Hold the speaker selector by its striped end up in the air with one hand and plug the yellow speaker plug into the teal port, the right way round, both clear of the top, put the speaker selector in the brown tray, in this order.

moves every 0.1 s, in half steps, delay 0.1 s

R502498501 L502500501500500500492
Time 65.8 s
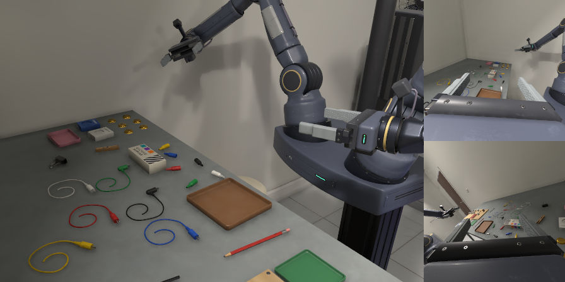C525 R472574568480507402411541521110e541523602 L548572430422507562563504578110e627512437

L496502499
L485506495499498497484
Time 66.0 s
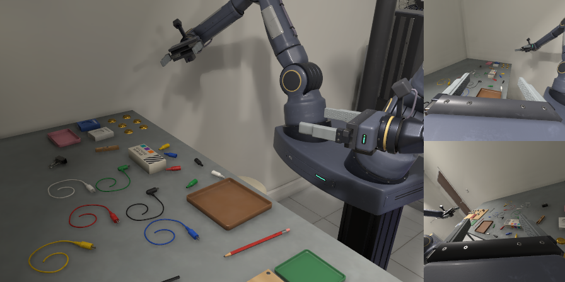C525 R471574568480507402411541521110e541523602 L548572430422507562563504578110e627512437

L467512492497496495500
L447520488496494492482
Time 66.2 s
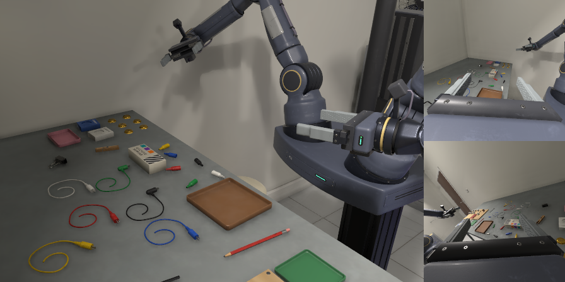C525 R472574568480507402411541521110e541523602 L544574429421509561562504579094e626512435

L428530484497494491500
L414534480495492488492
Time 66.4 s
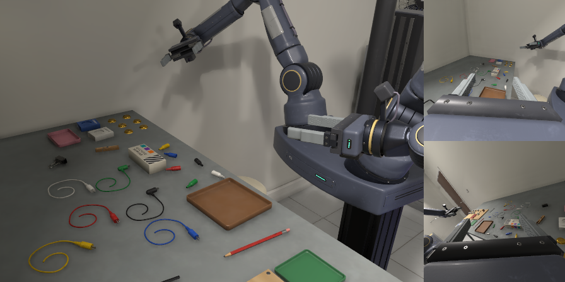C525 R472574569480507402411541521110e541523602 L537577428421512559560503580085e623514432

L405538477493490487500
L405538477493488487492
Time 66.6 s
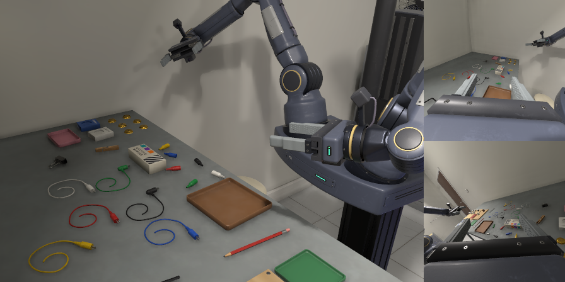C525 R471574568480507402411541521110e541523602 L529580426420516557558502581077e620515430

L407538477493490487500
L407536476493490487491
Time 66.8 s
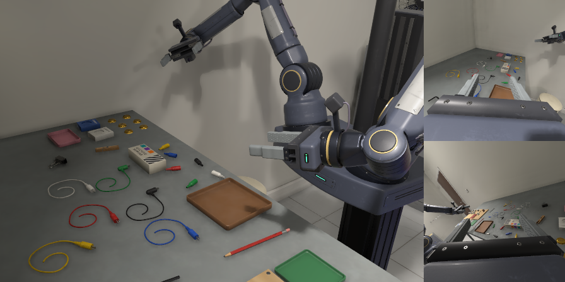C525 R471574568480507402411541521110e541523602 L516585424419522554555501583069e612518424

L403538476494488486500
L405538477494488486492
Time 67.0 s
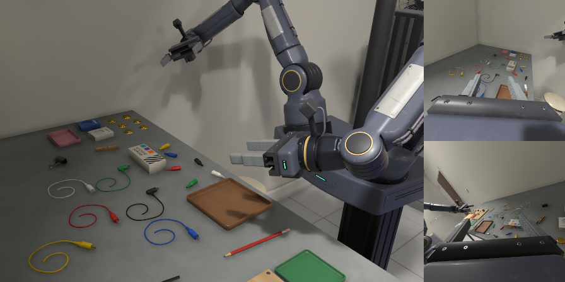C525 R471574568480507402411541521110e541523602 L506589421418527550552500585060e605521421

L407538476493490487500
L405538475493490487492
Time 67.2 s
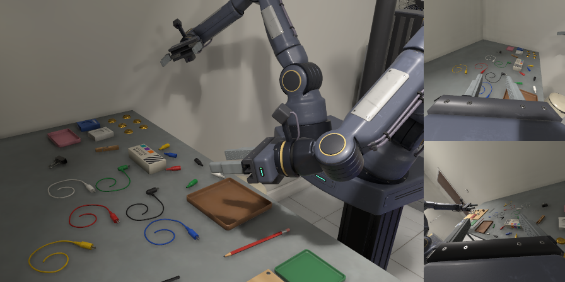C525 R471574568480507402411541521110e541523602 L498592420418531548550500587052e602523420

L403538474493488487500
L405536475493488487492
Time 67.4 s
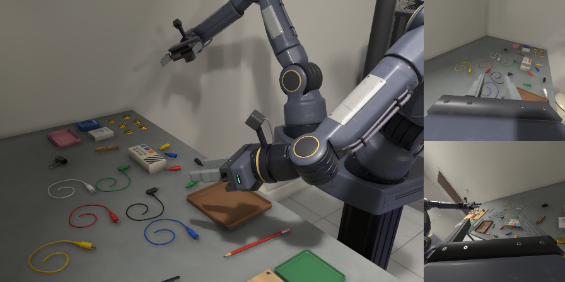C525 R471574568480507402411541521110e541523602 L485597417418537543546499589044e590528419

L407538476495488488500
L407538476493490487500
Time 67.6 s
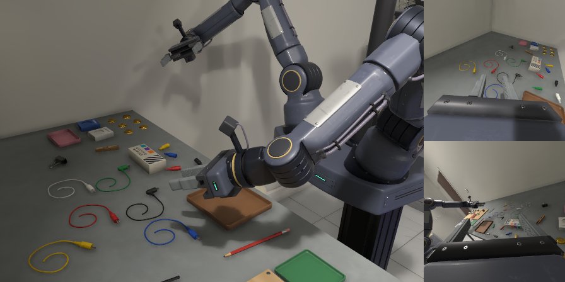C525 R471574568480507402411541521110e541523602 L475601415418542539543499590036e582532419

L407540476493490487500
L406540477493490487500
